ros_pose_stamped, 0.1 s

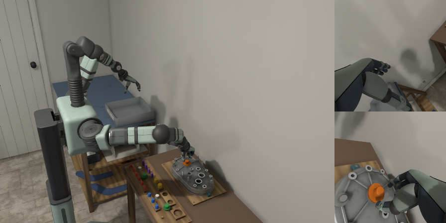R 593 -181 104, -2 2 -100, 94 34 -1, 25, tips 13 14 105, 12 67 105, 5 36 58, -9 35 50. L 463 333 346, 0 0 -100, -100 0 0, 81, tips 13 10 103, 18 -89 104, 3 -89 105, -11 -90 102. Base. Camera -139 -1276 1108, 42 78 -47, 89 -46 3
right_pose: {position: {x: 0.5929, y: -0.1811, z: 0.1036}, orientation: {x: -0.574, y: -0.819, z: -0.005, w: 0.013}}
right_gripper: {position: 0.0249}
right_thumb: {thumb_x: 0.0131, thumb_y: 0.0136, thumb_z: 0.1047}
right_index: {index_x: 0.0124, index_y: 0.0665, index_z: 0.1053}
right_middle: {middle_x: 0.0052, middle_y: 0.0358, middle_z: 0.0577}
right_ring: {ring_x: -0.0086, ring_y: 0.0353, ring_z: 0.0503}
left_pose: {position: {x: 0.4625, y: 0.3328, z: 0.3465}, orientation: {x: 0.707, y: -0.707, z: -0.001, w: 0.001}}
left_gripper: {position: 0.0806}
left_thumb: {thumb_x: 0.0126, thumb_y: 0.0103, thumb_z: 0.1033}
left_index: {index_x: 0.0178, index_y: -0.0890, index_z: 0.1043}
left_middle: {middle_x: 0.0034, middle_y: -0.0895, middle_z: 0.1053}
left_ring: {ring_x: -0.0106, ring_y: -0.0901, ring_z: 0.1021}
base: {forward: 0.0000, left: 0.0000, turn_left: 0.000}

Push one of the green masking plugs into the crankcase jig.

right_pose: {position: {x: 0.5656, y: -0.2058, z: 0.1259}, orientation: {x: -0.573, y: -0.819, z: -0.004, w: 0.013}}
right_gripper: {position: 0.0269}
right_thumb: {thumb_x: 0.0130, thumb_y: 0.0118, thumb_z: 0.1046}
right_index: {index_x: 0.0124, index_y: 0.0670, index_z: 0.1054}
right_middle: {middle_x: 0.0052, middle_y: 0.0368, middle_z: 0.0617}
right_ring: {ring_x: -0.0086, ring_y: 0.0345, ring_z: 0.0543}
left_pose: {position: {x: 0.4625, y: 0.3326, z: 0.3465}, orientation: {x: 0.707, y: -0.707, z: 0.000, w: 0.000}}
base: {forward: -0.0001, left: 0.0000, turn_left: 0.000}
